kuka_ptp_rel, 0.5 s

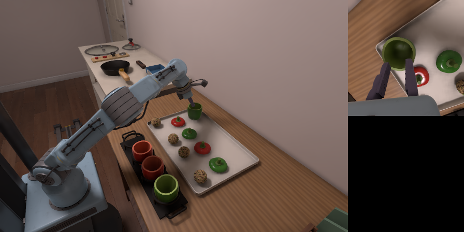R joints 37 46 73 82 -91 84 -142, 682 -13 102, 41 -16 -90, -36 -93 0, 31. Torso joints 298. Camera 223 -631 587, 40 70 -59, 87 -50 0

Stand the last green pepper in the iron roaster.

PTP_REL {A1 -0.39, A2 0.71, A3 -0.60, A4 -0.22, A5 -0.34, A6 -0.58, A7 0.30}
